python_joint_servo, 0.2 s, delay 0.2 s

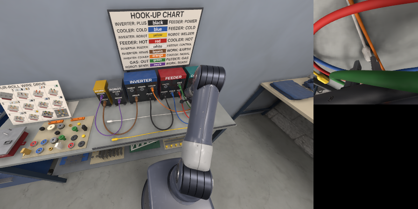R joints 20 53 80 -35 43 93, 531 -259 36, 1 -41 -91, 100 4 0, 24. Torso joints 574. Base. Head -8 48. Camera 20 142 718, 66 -9 -74, -14 -99 0
arm.servo_j([0.343, 0.926, 1.404, -0.607, 0.744, 1.628])
arm.gripper.move(0.024)
torso.move(0.574)
base.move(0.000, 0.000, 0.000)
head.move(-0.140, 0.837)

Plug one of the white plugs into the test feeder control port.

arm.servo_j([0.336, 0.945, 1.388, -0.610, 0.743, 1.639])
arm.gripper.move(0.029)
